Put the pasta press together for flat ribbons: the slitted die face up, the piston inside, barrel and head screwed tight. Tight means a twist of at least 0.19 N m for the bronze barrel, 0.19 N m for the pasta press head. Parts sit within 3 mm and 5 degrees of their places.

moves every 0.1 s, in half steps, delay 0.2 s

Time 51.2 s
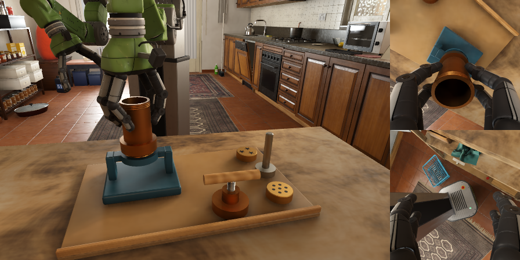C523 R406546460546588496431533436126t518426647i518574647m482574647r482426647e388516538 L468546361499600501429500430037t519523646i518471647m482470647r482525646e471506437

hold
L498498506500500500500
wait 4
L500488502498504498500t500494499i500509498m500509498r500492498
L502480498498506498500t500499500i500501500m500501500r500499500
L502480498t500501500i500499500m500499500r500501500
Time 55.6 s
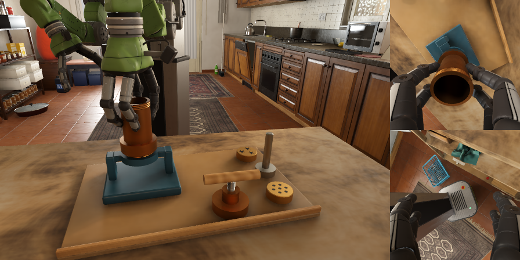C523 R406546460546588495431533436126t518426647i518574647m482574647r482426647e388516538 L468546361500600500465500406041t519524645i518467646m482472646r482521645e471503438

L506496500498510500500
L506496500498510498500
L506496500498516498500
L506496500498522500500
L506496500498518500500
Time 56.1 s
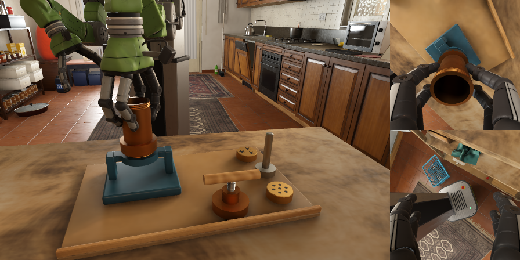C523 R406546460546588495431533436126t518426647i518574647m482574647r482426647e388516538 L468546361500600501458501409041t519524645i518467646m482471646r482521645e471503438

L506496500498512500500
L506496500500510500500
L506496500500510498500
L506496500498508498500
L506496500498508500500
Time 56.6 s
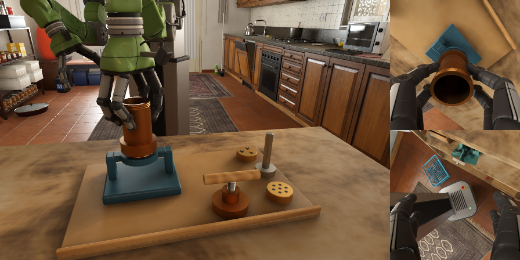C523 R406546460546588495431533436126t518426647i518574647m482574647r482426647e388516538 L468546361499600501445500416041t519524645i518468646m482472646r482521645e471504438

L506496498498508500500
L506496498498508500500
L506496498498510500500
L506496498498510500500
L506496498498508498500
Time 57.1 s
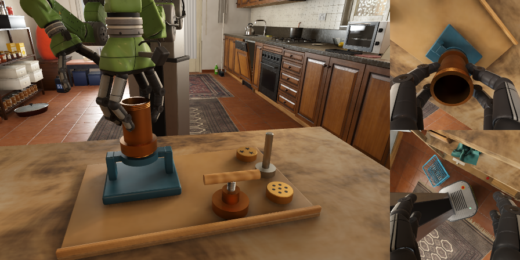C523 R406546461546588495431533436126t518426647i518574647m482574647r482426647e388516538 L468546361499600501439500421041t519524645i518468646m482472646r482521645e471504438

L506496498500508498500
hold
hold
L500500504500500500500
hold
